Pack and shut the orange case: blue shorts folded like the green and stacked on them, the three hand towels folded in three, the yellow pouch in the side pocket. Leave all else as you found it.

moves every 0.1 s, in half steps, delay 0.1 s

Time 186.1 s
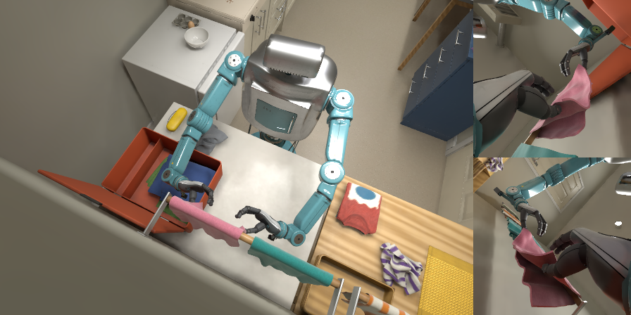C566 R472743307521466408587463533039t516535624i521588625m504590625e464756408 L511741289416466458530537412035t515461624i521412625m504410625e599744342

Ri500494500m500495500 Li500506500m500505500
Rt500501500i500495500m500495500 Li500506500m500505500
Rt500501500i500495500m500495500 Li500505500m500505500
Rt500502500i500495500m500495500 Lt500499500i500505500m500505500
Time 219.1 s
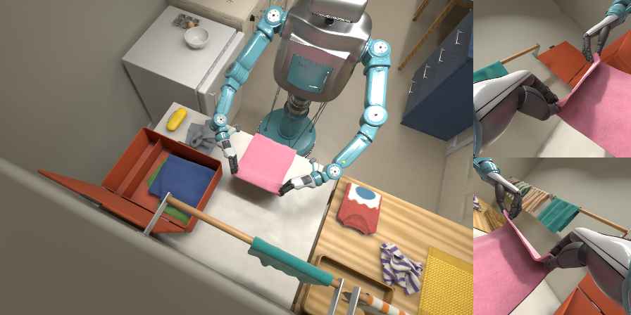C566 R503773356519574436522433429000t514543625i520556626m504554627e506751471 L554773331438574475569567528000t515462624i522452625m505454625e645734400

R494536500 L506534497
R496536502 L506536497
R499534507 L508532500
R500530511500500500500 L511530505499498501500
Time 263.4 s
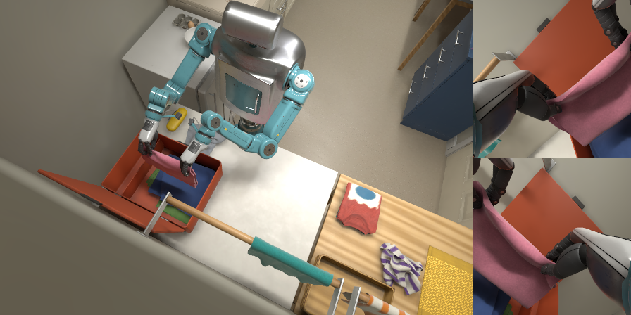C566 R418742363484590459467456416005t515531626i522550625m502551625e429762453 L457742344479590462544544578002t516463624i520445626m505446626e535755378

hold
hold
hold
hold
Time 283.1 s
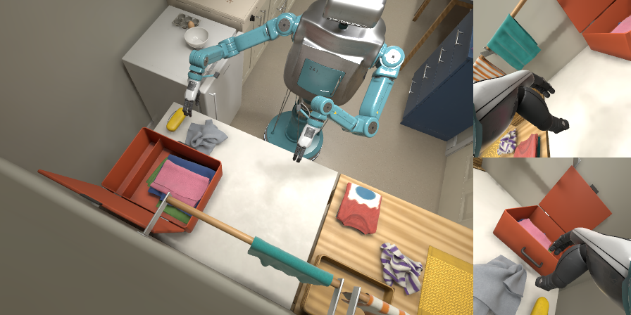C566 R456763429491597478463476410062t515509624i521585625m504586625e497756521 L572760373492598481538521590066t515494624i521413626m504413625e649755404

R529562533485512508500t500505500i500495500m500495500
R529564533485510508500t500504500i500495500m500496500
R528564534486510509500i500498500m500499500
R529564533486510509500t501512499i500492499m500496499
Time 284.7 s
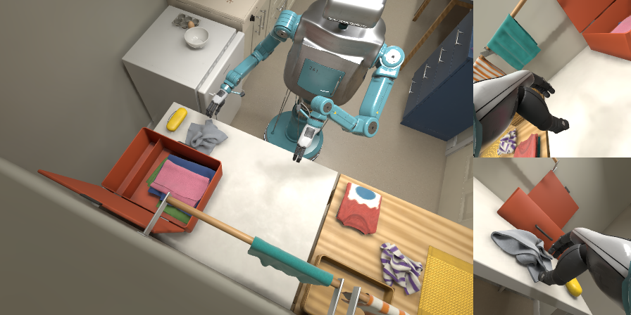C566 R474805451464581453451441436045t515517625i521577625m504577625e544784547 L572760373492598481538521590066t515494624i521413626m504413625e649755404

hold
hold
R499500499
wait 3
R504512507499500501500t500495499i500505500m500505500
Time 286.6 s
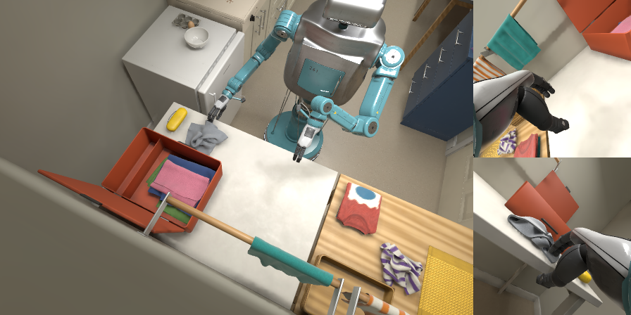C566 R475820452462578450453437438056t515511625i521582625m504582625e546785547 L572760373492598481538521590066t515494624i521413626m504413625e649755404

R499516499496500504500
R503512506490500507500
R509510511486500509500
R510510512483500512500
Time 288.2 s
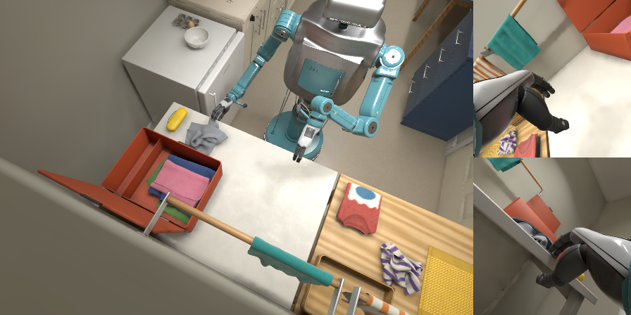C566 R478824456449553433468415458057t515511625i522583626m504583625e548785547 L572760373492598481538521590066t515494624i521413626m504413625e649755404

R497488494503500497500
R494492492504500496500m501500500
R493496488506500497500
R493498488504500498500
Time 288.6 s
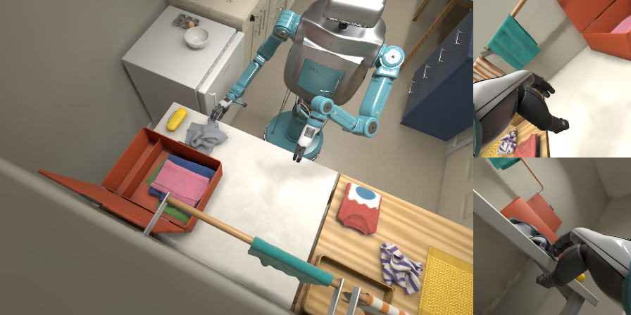C566 R477823455450556434466417455056t515511625i522582626m504582625e548785547 L572760373492598481538521590066t515494624i521413626m504413625e649755404

R495500490
R497506494501500499500
R499508499
R499510499
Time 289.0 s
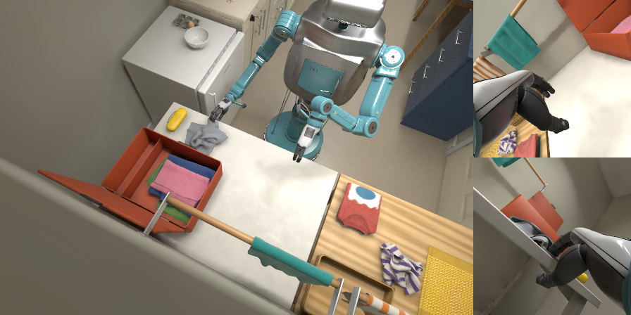C566 R476824453450557435465418454056t515511625i522582626m504582625e547786546 L572760373492598481538521590066t515494624i521413626m504413625e649755404

R501508501
R503506506
R506504508500500500500
R506504508i499499499
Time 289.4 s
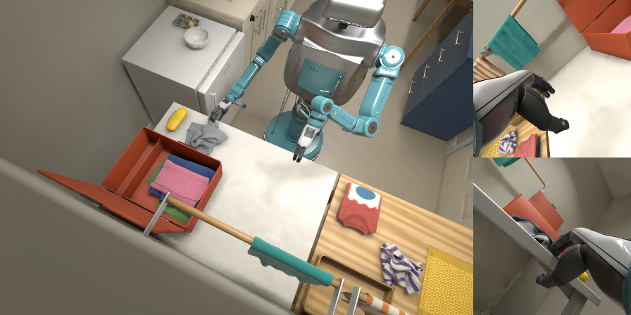C566 R476825454450557435465418455058t515511625i522583626m504584625e547785546 L573760373492598481538521590066t515494624i521413626m504413625e649755404

R506504508499500501500
R506502508i499498499
R506502508
R505502510i500498500m499497500
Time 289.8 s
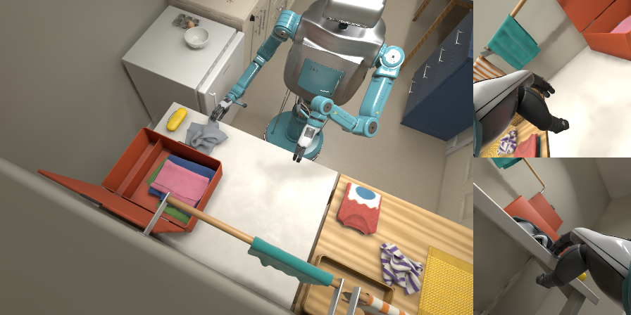C566 R478825456450556434466417455058t515511625i521583625m504584625e548785548 L573760373492598481538521590066t515494624i521413626m504413625e649755404

R505502510
Ri500498501
hold
Ri500497500m500496499
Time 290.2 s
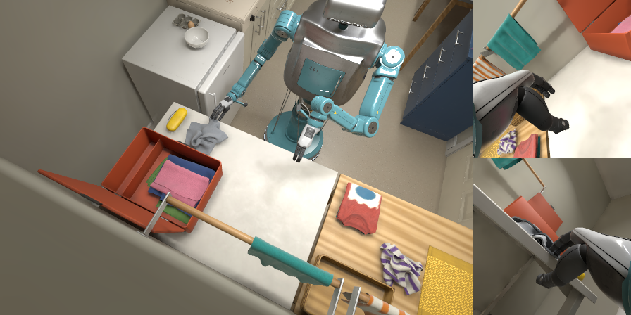C566 R478825457450556434466417455057t515511625i521583626m503584626e549785549 L573760373492598481538521590066t515494624i521413626m504413625e649755404

hold
Rm501496499
R496492502501496499500i501498500
R490480502503492497500
R480482501504488496500
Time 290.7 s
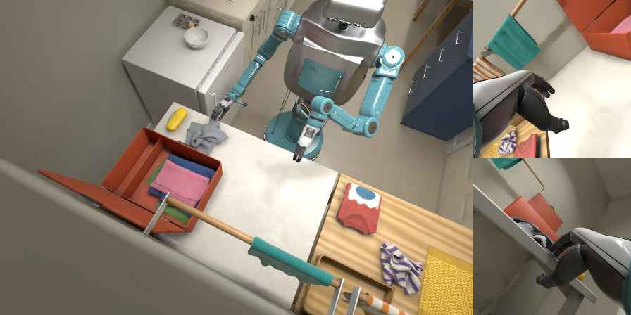C566 R478824457451557434467418454055t515511625i521581625m504581625e547783550 L573760373492598481538521590066t515494624i521413626m504413625e649755404

R474492498507484496500i500501500m500501500
R480504498506488497500m500502501
R491508497
R500512500i500501500
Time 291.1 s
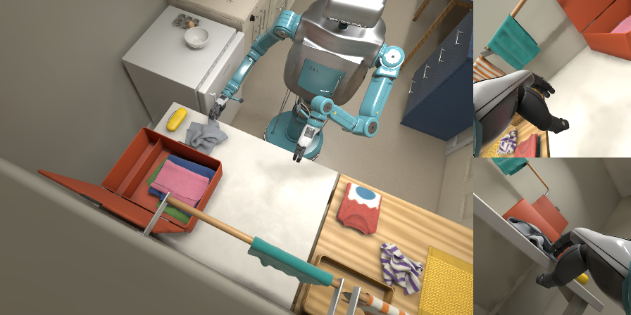C566 R474823457458560432469420448055t515511625i521581625m504581625e538780552 L572760373492598481538521590066t515494624i521413626m504413625e649755404

R500510500m500501500
R501508501
R503506506
R504504507
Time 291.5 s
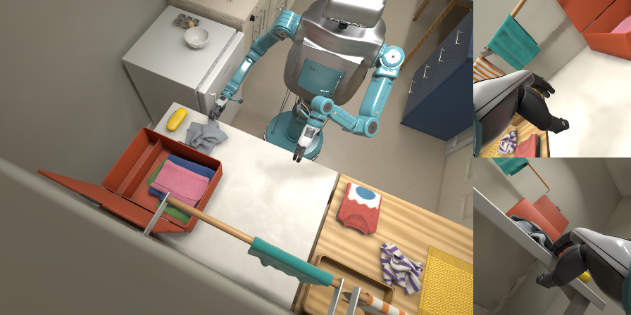C566 R474824457458560432469420449057t515511625i521583625m504583626e538780552 L572760373492598481538521590066t515494624i521413626m504413625e649755404

R504502507
R506502508i499498500m500498499
R505502510
Rm500497499
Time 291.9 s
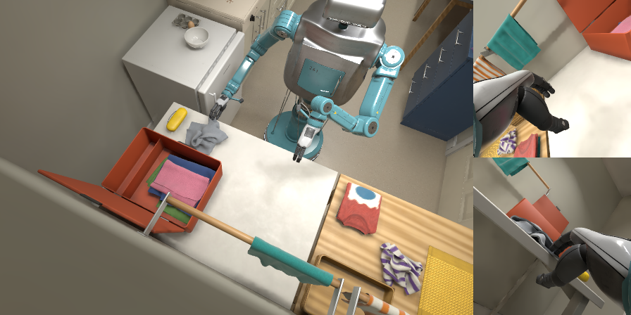C566 R475824458458560432469420449058t515511625i521584625m504584625e539780553 L573760373492598481538521590066t515494624i521413626m504413625e649755404

Ri500497500
Rm500497500
hold
Ri500496501
Rt500504499i500494500m500495500
R499500499499500501500t500504500i500495500
R499498499t500504500
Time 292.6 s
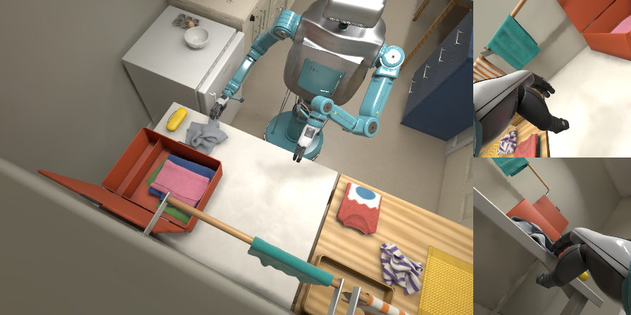C566 R475824459458560432469420449054t516513624i521582626m504581625e539780553 L573760373492598481538521590066t515494624i521413626m504413625e649755404

R499498499497500500500t499504500i500495500m500495500
R499498499497500500500t499504500i500495500
R499498499497500503500t500504500i500495500m500495500
R499498499497500503500t500504500i500494500m500495500
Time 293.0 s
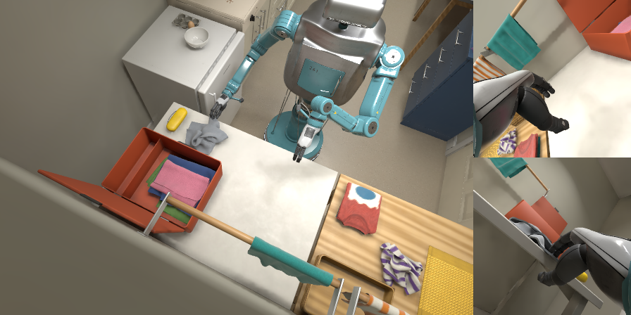C566 R475823458458558430470418451046t515517624i521578626m504577625e539780553 L573760373492598481538521590066t515494624i521413626m504413625e649755404

R499496499t500504500i500494500m500495500
R499496499497500500500t500504500i500494500m500495500
R499496499496500502500t500504500i500493500m500495500
Rt500504500i500493500m500495500
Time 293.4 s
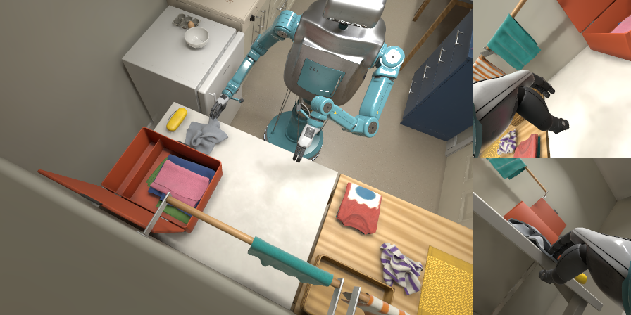C566 R475822458457556429471417452036t515522624i521573626m504573625e539780552 L573760373492598481538521590066t515494624i521413626m504413625e649755404

R499496499497500503500t500504500i500492499m500495500
R499496499t500504500i500492499m500495500
R499496499499500501500t500504500i500492499m500494500
R499498499496500502500t500504500m500494500
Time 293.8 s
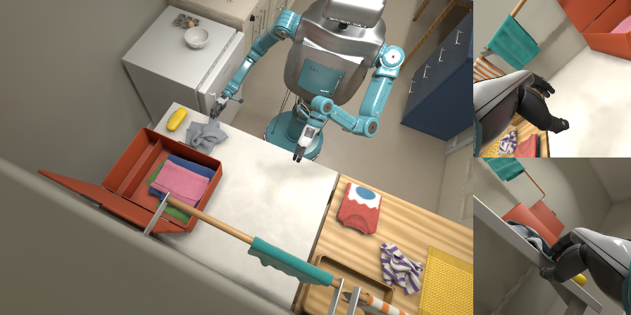C566 R475821458456554428472416454026t515526625i521567626m504567626e539781552 L573760373492598481538521590066t515494624i521413626m504413625e649755404

R499498499t500505500i500493500m500494500
R499498499497500503500t500505500i500493500m500494500
R499496499t500505500i500493499m500494499
R499498499497500500500t500505500i500491499m500493499
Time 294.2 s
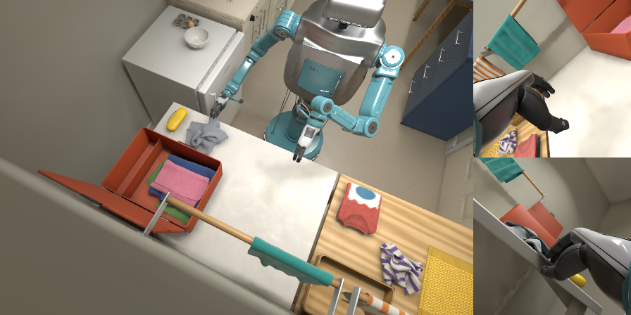C566 R474820457455551427474414456015t516532625i521562627m504561626e539781551 L573760373492598481538521590066t515494624i521413626m504413625e649755404

R499498499497500500500t500505500i500491499m500493499
R499496499496500502500t500505500
R497498497497500503500t500505500i500492499m500494500
R498498496t500505500i500493499m500495500
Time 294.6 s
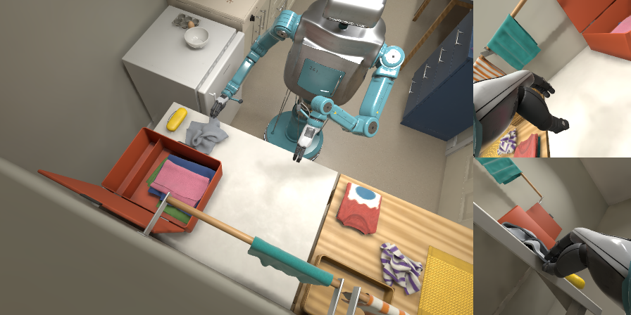C566 R474819457455549426474413458003t516537625i522555626m504555625e539781551 L573760373492598481538521590066t515494624i521413626m504413625e649755404

Rt500506500i499493499m500495500
Rt500508499i499498499m500494499
Rt500509497i499493498m500497498
Rt502521492i498485494m500493496
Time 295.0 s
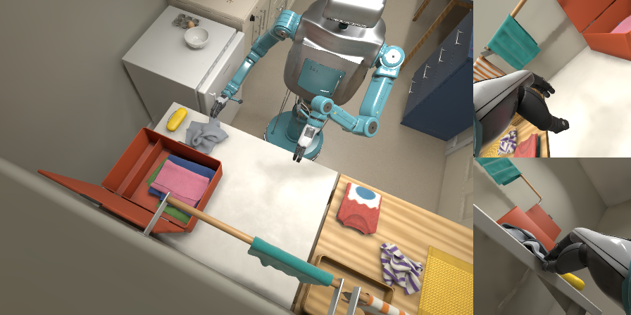C566 R474819457454549425475413458000t515538626i521553626m504551627e539781551 L573760373492598481538521590066t515494624i521413626m504413625e649755404

Rt503531486i497478490m501489494
Rt504534484i497476489m501488494
Rt504533484
hold
Rt503533484
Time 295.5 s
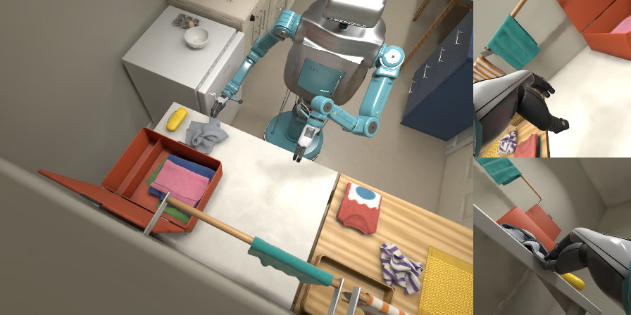C566 R474819457454549425475413458000t516539625i522550626m504550626e539781551 L573760373492598481538521590066t515494624i521413626m504413625e649755404

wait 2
R501494496503500497500
R503486491507500496500
R502480489507498496500
R505478489507498496500
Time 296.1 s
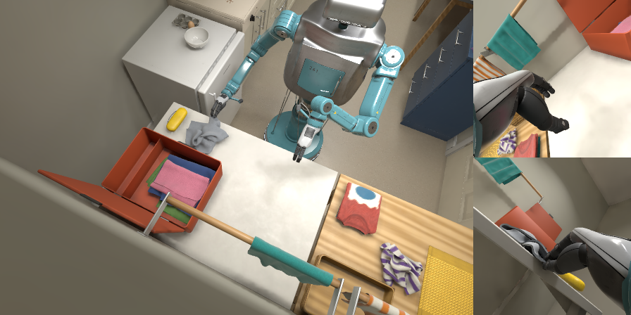C566 R474817456455552427473414456000t516539625i522550626m504549625e539780552 L572760373492598481538521590066t515494624i521413626m504413625e649755404

R505478491508498494500
R507476490510498495500
R508470483510496495500
R511464477511494494500
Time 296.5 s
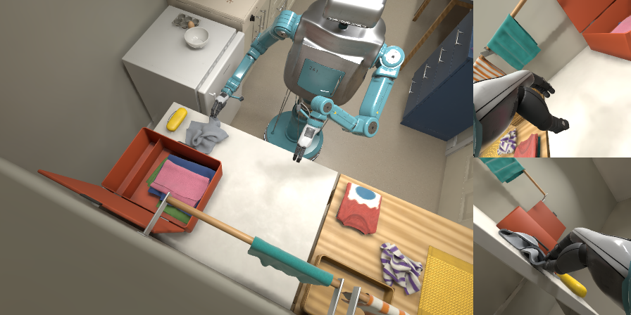C566 R476813454459558430471418450000t516539625i522550626m504549625e539779555 L572760373492598481538521590066t515494624i521413626m504413625e649755404

R512460473512494493500
R512458473514494494500
R512458473514492494500
R512458473511492494500
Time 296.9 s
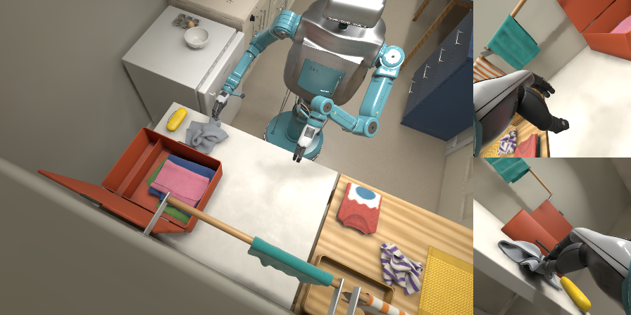C566 R478805449464566434470425441000t516539625i522550625m504549625e535777556 L572760373492598481538521590066t515494624i521413626m504413625e649755404

R513460471511494494500
R513460471512494493500
R512460473512492493500
R510462474511492494500
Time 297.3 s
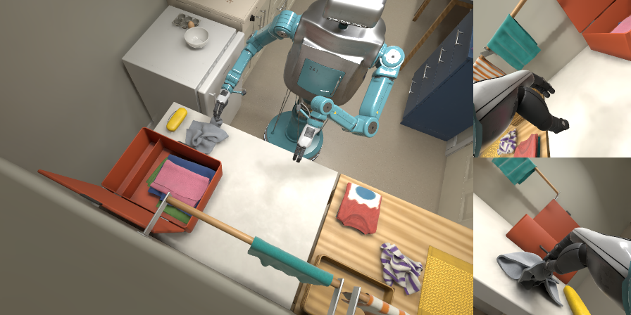C566 R481797443471573438469432434000t516539625i522550625m504549625e530775554 L573760373492598481538521590066t515494624i521413626m504413625e649755404

R508476483508496497500e484498488
hold
hold
hold
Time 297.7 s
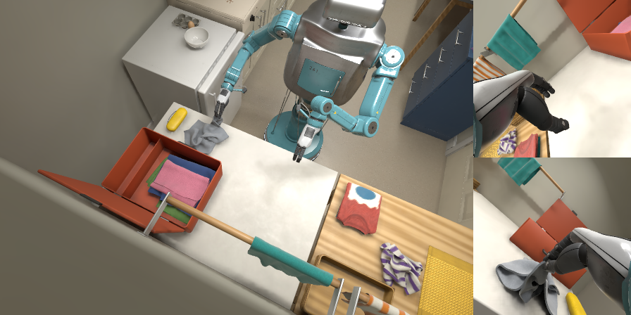C566 R483793440474577441469436430000t516539625i522550625m504549625e528775553 L572760373492598481538521590066t515494624i521413626m504413625e649755404

hold
R500500500
R501496499
R508482488503496500500 L504500501497506503500
R518464475504494498500 L509500503493512504500
R523454470507492498500 L511502502493516504500
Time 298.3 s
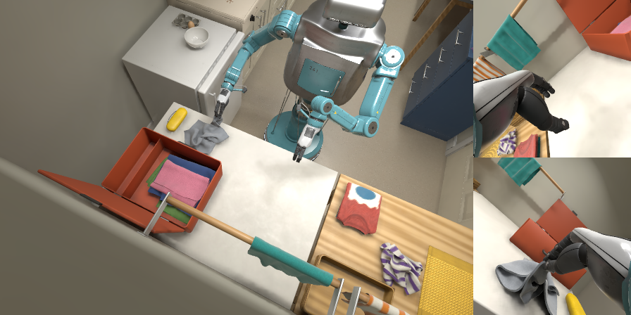C566 R484790439475577442471437428000t516539625i522550625m504548625e525774551 L573760374491597479540523589066t515494624i521413626m504413625e651756404

R524454468508492497500 L511502502493516504500
R523456470507490498500 L511500502493516504500
R523454470506490497500 L510500504493516504500
R522452468506492497500 L510500504493516504500
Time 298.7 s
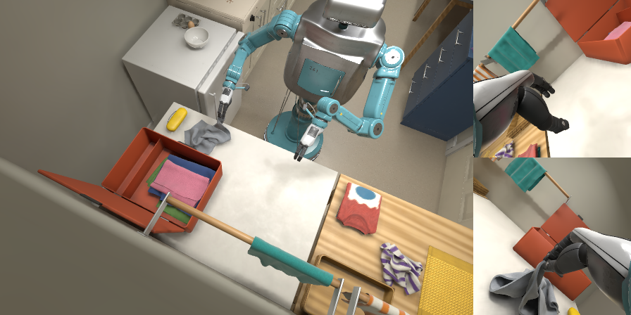C566 R489781432480580444474441424000t516539625i522550625m504548625e518772546 L575760374485596476549529582066t515494624i521413626m504413625e658759404

R522454468506492497500 L511500502492516506500
R523454470507492498500 L511502502493516507500
R523454470507492498500 L511502502495516506500
R523454470506492497500 L510500501493516504500
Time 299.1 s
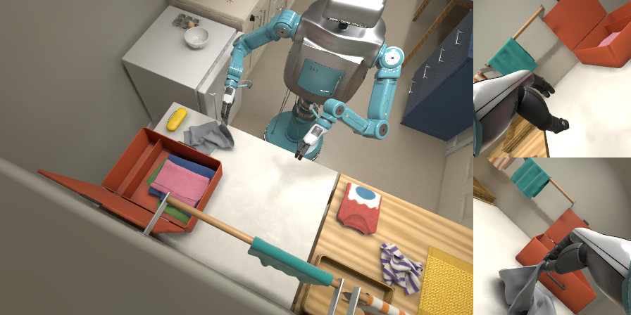C566 R494772426484583447478445420000t516539625i522550625m504548625e511769538 L577760374478594473557535575066t515494624i521413626m504413625e666761404

R523454470506490497500 L510500501493516504500
R523454470507490498500 L511502502492516506500
R523454470507492498500 L511502502492514506500
R526456469501492499500 L510500501495512506500
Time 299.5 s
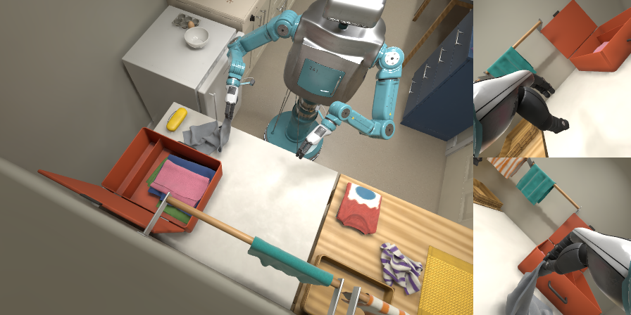C566 R499762420489586450482449416000t516539625i522550625m504548625e504765528 L579760375472591470563541566066t515494624i521413626m504413625e673762405

R529458472497490500500 L507500501495512506500
R530458474496490499500 L507500501496512507500
R530458474497490500500 L510500501496512507500
R529458472497490500500 L508500500496510507500
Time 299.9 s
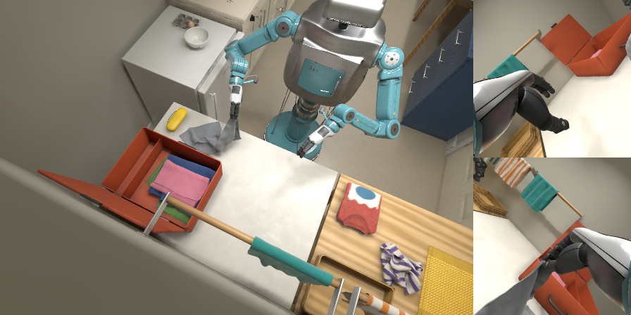C566 R505753414492586449487448415000t516539625i522550625m504548625e502763519 L580760375465589470567546558066t515494624i521413626m504413625e679763406

R529458472497490500500 L508502500495510506500
R529458472494490500500 L508502500495510506500
R530458474494490500500 L508502500496510507500
R530458474496490499500 L508500500496512507500
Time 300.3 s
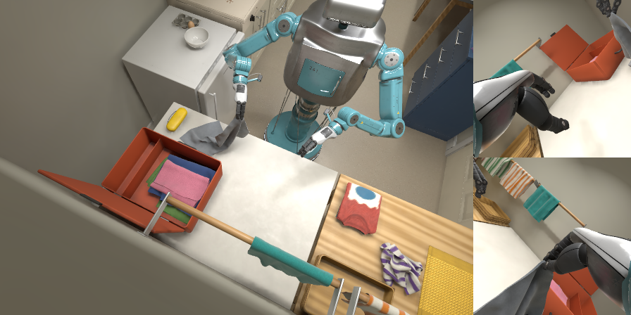C566 R511745408496584446493446416000t516539625i522550625m504548625e501760510 L582760375459586469568551552066t515494624i521413626m504413625e685763407

R530456474497490500500 L508500500497512506500
R529458472496490502500 L508502500496510504500
R529458472494490500500 L508502500495510506500
R530458474496490499500 L508502500496512507500
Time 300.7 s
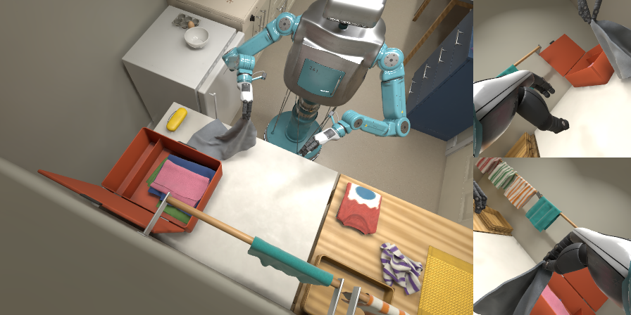C566 R517736402499583444499444417000t516539625i522549625m504548625e500757500 L583760375453583470570556545066t515494624i521413626m504413625e691762408

R530458474497490500500 L508500500496512507500
R529458472496490502500 L507500498496510507500
R527458474494490500500 L507500498496510507500
R525456479493490499500 L507502501496512507500
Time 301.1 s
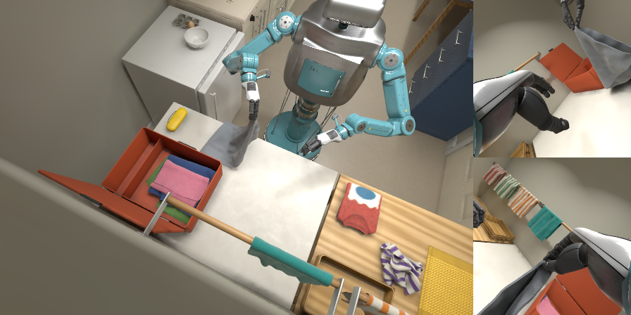C566 R523727396503581442505442419000t516539625i522549625m504548625e501753490 L585760375446580472570560537066t515494624i521413626m504413625e696761409

R521454484493490499500 L506502505496514507500
R519452485493490499500 L503502506497516509500
R516452485493490499500 L504502504496516510500
R518452484493490499500 L504502504496514510500
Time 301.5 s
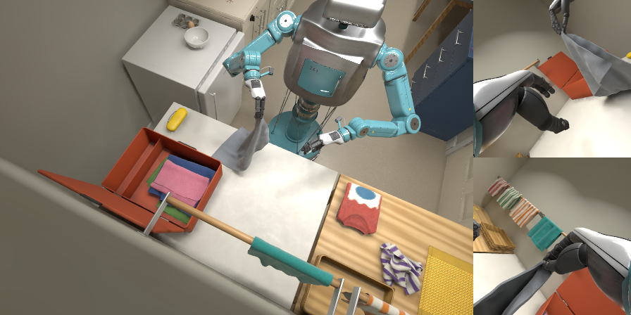C566 R528718393508579439510438422000t516539625i522549625m504548625e502748484 L585760376439576476570565528066t515494624i521413626m504413625e701758409

R519452485493490499500 L504500504497514509500
R518452487493490499500 L504500504497516509500
R515456487493492499500 L504500504497514509500
R511472491494494500500
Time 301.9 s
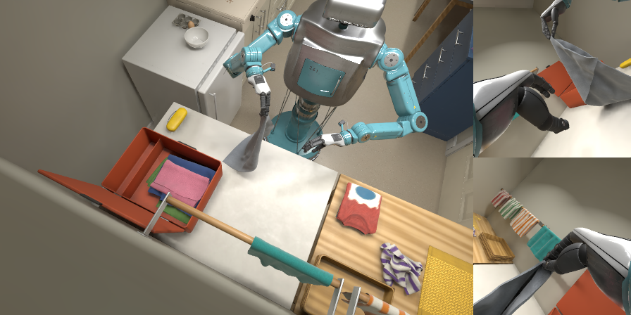C566 R532708389513575436515434426000t516539625i522549625m504548625e503743478 L586760377432571481568571519066t515494624i521413626m504413625e705752408

R506488497
R500498500499500499500 L500500500
hold
hold
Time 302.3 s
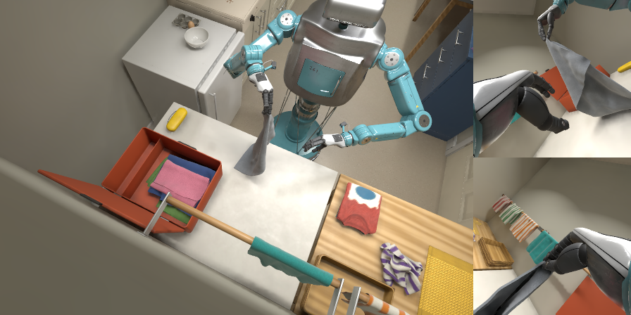C566 R533705389515574434516433428000t516539625i522549625m504548625e503743477 L586760377431570482568572518066t515494624i521413626m504413625e705751407

hold
hold
hold
hold
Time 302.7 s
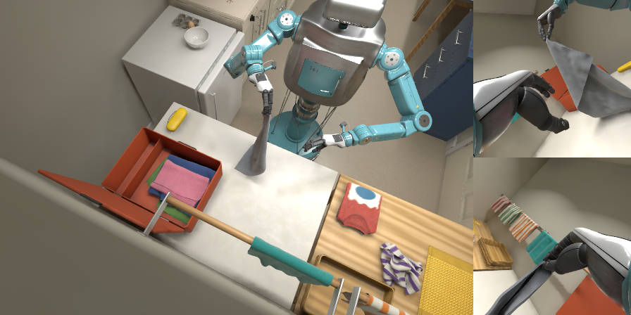C566 R533705389515574434516433428000t516539625i522549625m504548625e504743477 L586760377431570482568572518066t515494624i521413626m504413625e705751407

hold
hold
hold
hold
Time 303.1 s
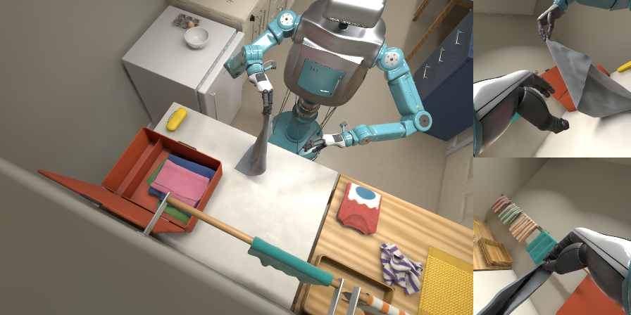C566 R533705389515574434516433428000t516539625i522549625m504548625e504743477 L586760377431570482568572518066t515494624i521413626m504413625e705751407

hold
hold
hold
hold
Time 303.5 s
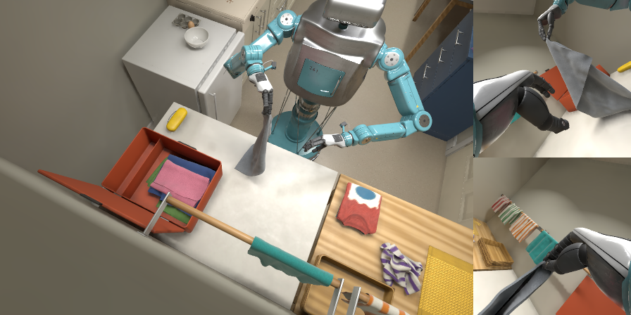C566 R533705389515574434516433428000t516539625i522549625m504548625e503743477 L586760377431570482568572518066t515494624i521413626m504413625e705751407

hold
hold
hold
hold
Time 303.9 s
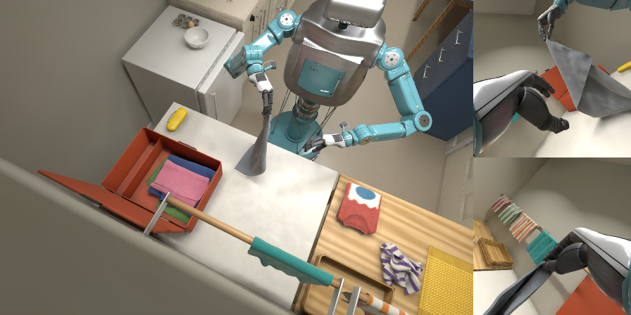C566 R533705389515574434516433428000t516539625i522549625m504548625e503743477 L586760377431570482568572518066t515494624i521413626m504413625e705751407

hold
hold
hold
hold
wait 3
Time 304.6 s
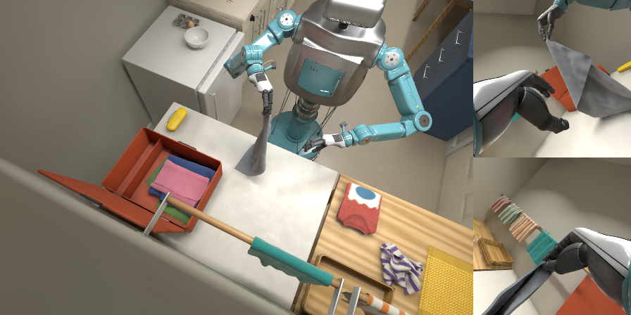C566 R533705389515574434516433428000t516539625i522549625m504548625e504743477 L586760377431570482568572518066t515494624i521413626m504413625e705751407

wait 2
R501502499503510500500
R503504497506520500500
R506504497507526498500
R503504497506528497500
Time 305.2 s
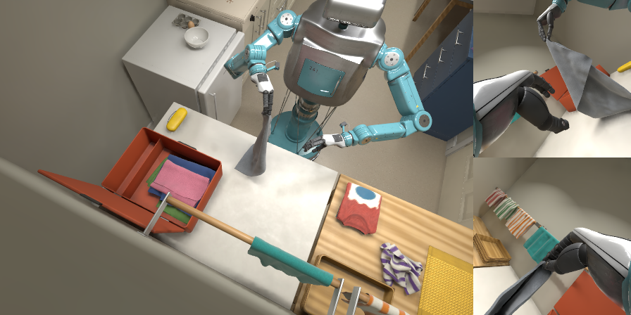C566 R533706388508576436507435424000t516539625i522549625m504548625e504742476 L586760377431570482568572518066t515494624i521413626m504413625e705751407

R503502497504528498500
R503502497504526498500
R506504497504526498500
R506504497506526497500
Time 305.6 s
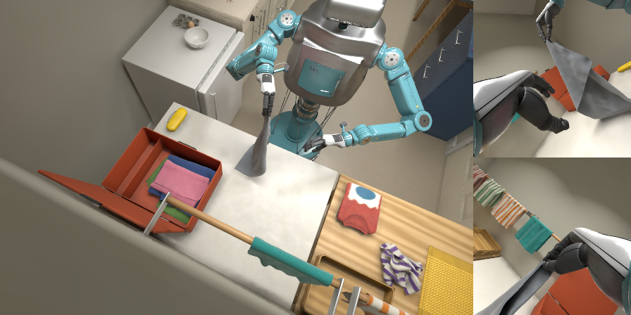C566 R533707388497578438491438422000t516539625i522549625m504548625e507741472 L586760377431570482568571518066t515494624i521413626m504413625e705751407

R503504497507528498500
R503504497507526498500
R504504496506526500500
R504504496504526498500
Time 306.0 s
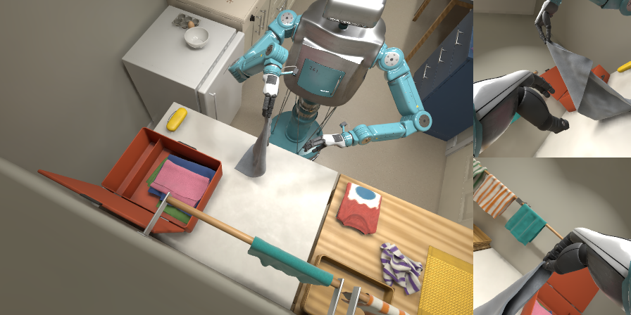C566 R533708387486581443475441423000t516539625i522549625m504548625e510738467 L586760377431570482568571518066t515494624i521413626m504413625e705751407

R504504496506528497500
R503506497507528498500
R503504497507526498500
R504504496506526500500
